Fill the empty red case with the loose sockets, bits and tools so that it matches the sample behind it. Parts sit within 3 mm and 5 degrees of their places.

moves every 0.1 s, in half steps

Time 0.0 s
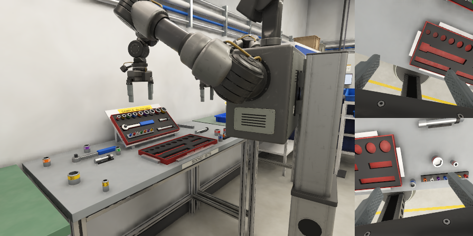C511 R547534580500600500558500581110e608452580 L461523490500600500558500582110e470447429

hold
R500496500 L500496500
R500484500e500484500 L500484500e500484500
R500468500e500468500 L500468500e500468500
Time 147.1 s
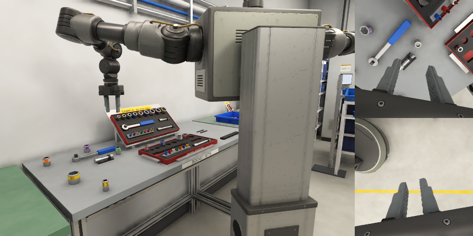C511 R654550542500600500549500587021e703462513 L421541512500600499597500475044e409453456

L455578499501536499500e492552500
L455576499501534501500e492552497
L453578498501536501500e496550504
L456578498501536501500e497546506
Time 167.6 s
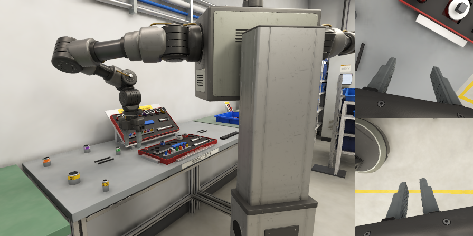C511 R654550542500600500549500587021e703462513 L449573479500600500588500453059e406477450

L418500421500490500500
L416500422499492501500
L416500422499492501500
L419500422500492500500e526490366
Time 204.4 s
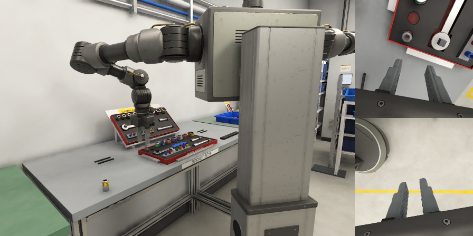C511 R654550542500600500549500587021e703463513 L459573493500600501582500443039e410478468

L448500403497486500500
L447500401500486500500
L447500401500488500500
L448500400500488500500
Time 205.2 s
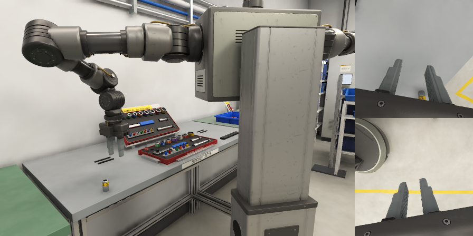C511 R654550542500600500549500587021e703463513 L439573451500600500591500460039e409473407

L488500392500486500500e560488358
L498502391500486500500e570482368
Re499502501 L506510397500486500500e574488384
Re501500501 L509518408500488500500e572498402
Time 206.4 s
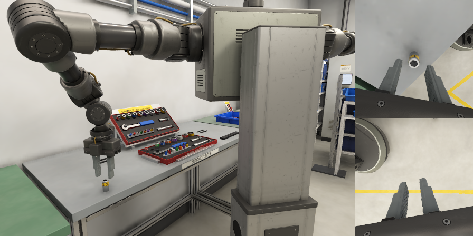C511 R654550542500600500549500587021e703463513 L439580421500600500596500472039e429473372

L500524500
L500536500
L501540501
L500532500
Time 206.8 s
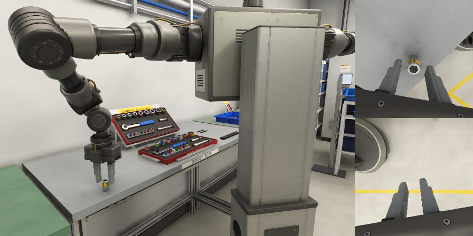C511 R654550542500600500549500587021e703463513 L439586421500600500596500472039e429478373

L500516500
hold
hold
L501498501500500500470
hold
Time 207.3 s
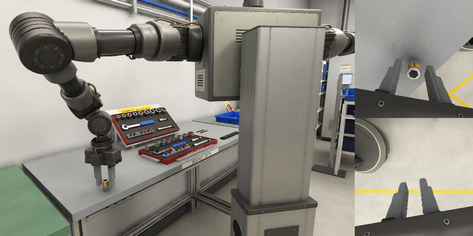C511 R654550542500600500549500587021e703463513 L439588421500600500596500472039e429480373

L500500500
hold
hold
hold
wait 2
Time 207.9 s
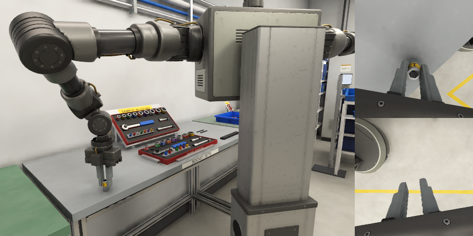C511 R654550542500600500549500587021e703463513 L439588421500600500596500472020e429479373

L500486500e501492496
L500466500e501476499
L498436507e497454503
L497418520500502500500e484440512
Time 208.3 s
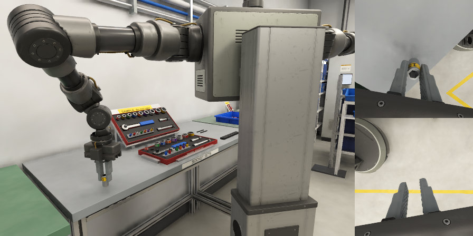C511 R654550542500600500549500587021e703463513 L439581422500600500596500472020e429474373

L492432552500508500500e457456550
L487458585500512500500e432484588
L490484607500514500500e423508616
L498496613499514499500e426522630
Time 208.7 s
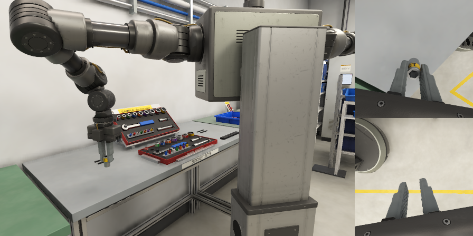C511 R654550542500600500549500587021e703463513 L437571437500600500594500465020e418469388

L509500613500516500500
L521500608500516500500
L534498604500516500500
L542498604500516500500
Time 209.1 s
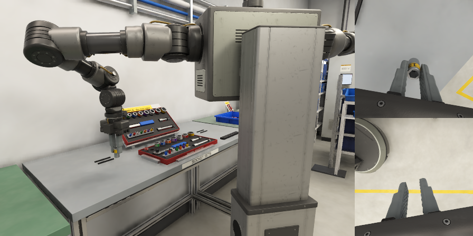C511 R654550542500600500549500587021e703463513 L441571459500600500589500455020e406474417

L548498601500514500500
L549500600500514500500
L551500598500516500500
L551500598500516500500e520506639
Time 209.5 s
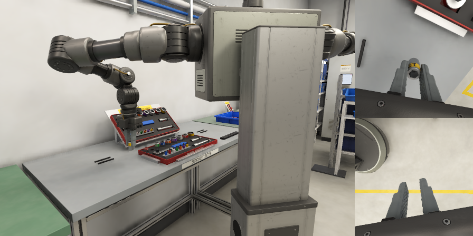C511 R654550542500600500549500587021e703463513 L451571480500600500584500446020e406478448

L553498599501514501500e527498635
L552498600503514500500
L552500597500514500500
L548504593500514500500
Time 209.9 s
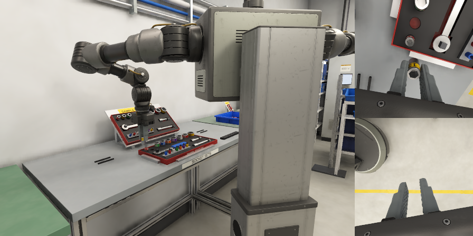C511 R654550542500600500549500587021e703463513 L461571500500600500578500437020e413478474

L538524574500512500500
L527542551501508499500
L514546526
L503538509
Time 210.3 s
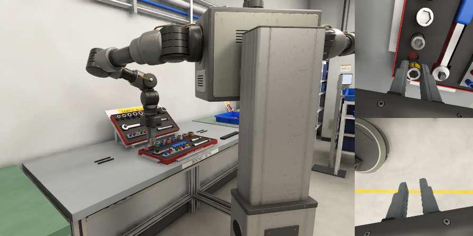C511 R654550542500600500549500587021e703463513 L468578513500600500574500433020e420482486

L499526499
L500514497
hold
L500502500
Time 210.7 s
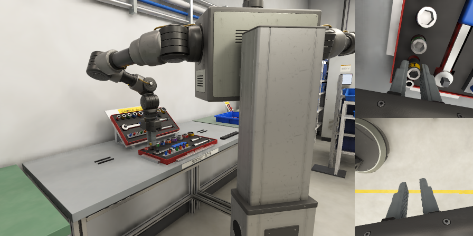C511 R654550542500600500549500587021e703463513 L468582512500600500574500433020e420485486

hold
hold
hold
L500502500
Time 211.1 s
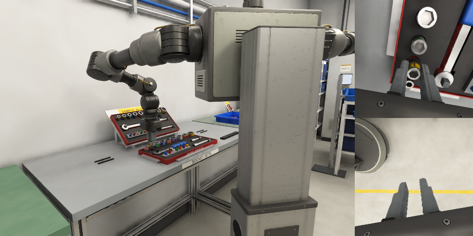C511 R654550542500600500549500587021e703463513 L468582512500600500574500433020e420485486

L500504500
L500510500
L500514500
L500516500
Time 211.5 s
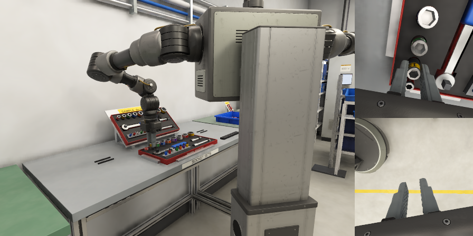C511 R654550542500600500549500587021e703463513 L468584512500600500574500433020e420486486

L500514500500502500510
L500508500500502500509
hold
hold
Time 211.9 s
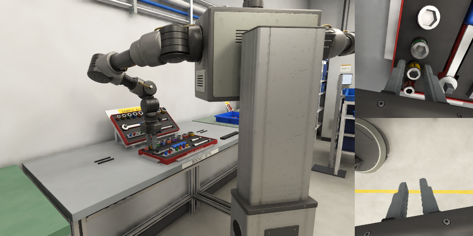C511 R654550542500600500549500587021e703463513 L468586513500600500573500432029e421487487

L501498499
L500484500
L501462499
L506432492e494456500
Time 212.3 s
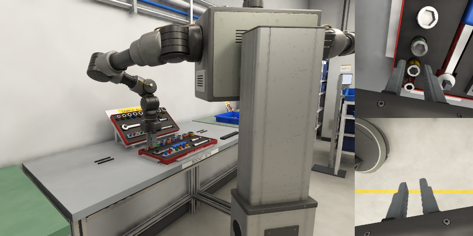C511 R654550542500600500549500587021e703463513 L468582512500600500573500432029e420485486

L512408483500500500540e496440501
L523402469500500500540e498426507
Re500500500 L530410457499500501540e505418514
L526432461499500501540e511428517
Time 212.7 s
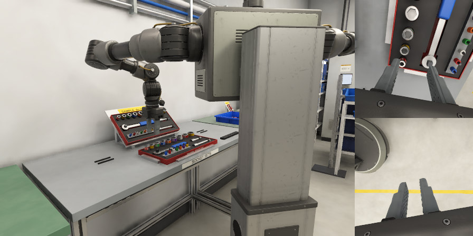C511 R654550542500600500549500587021e703463513 L472564507500600501573500432054e420471487

L517454472e507450510
L510480485
L503494494
hold
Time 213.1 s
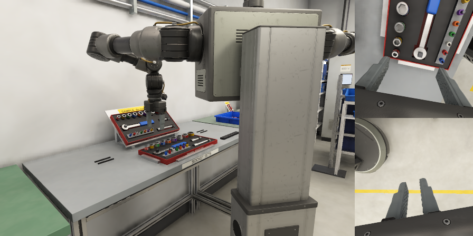C511 R654550542500600500549500587021e703463513 L474558503500600500573500432080e421465489

hold
hold
hold
hold
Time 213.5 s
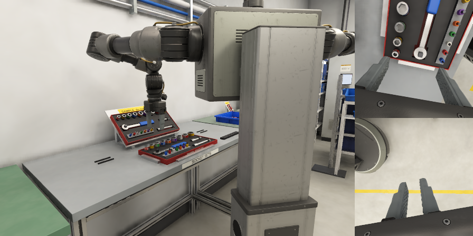C511 R654550542500600500549500587021e703463513 L474558503500600500573500432080e421465489

hold
hold
hold
hold
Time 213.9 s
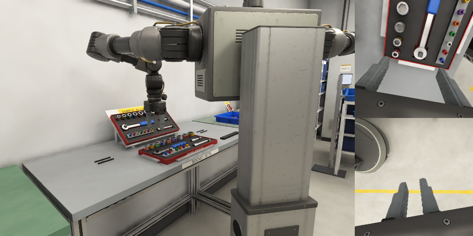C511 R654550542500600500549500587021e703463513 L474558503500600500573500432080e421465489

hold
hold
hold
hold
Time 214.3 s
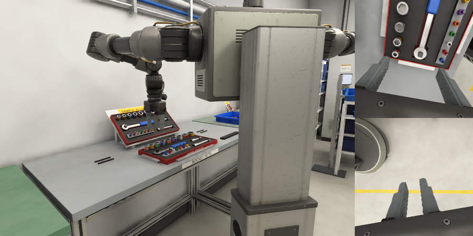C511 R654550542500600500549500587021e703463513 L474558503500600500573500432080e421465489

done
